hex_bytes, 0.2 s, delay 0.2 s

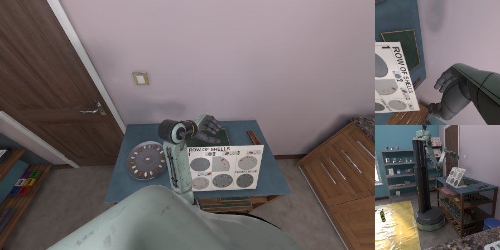R 127 521 379, 83 55 -7, -4 17 98, 42, tips 19 26 149, 27 86 150, 5 87 150, -16 87 146. Base. Camera 1737, 0 76 65, 100 0 0

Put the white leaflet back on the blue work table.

done
